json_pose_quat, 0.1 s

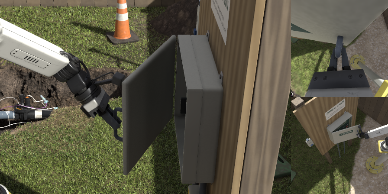R 455 -96 1142, 37 -52 -77, -82 -58 0, 10. Camera -238 -868 1822, 62 60 -50, 70 -72 1
{"arm": {"position": [0.455, -0.096, 1.142], "rotation": [0.154, 0.835, -0.434, 0.300], "gripper": 0.010}}

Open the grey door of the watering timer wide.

{"arm": {"position": [0.450, -0.046, 1.142], "rotation": [0.163, 0.827, -0.451, 0.294], "gripper": 0.000}}
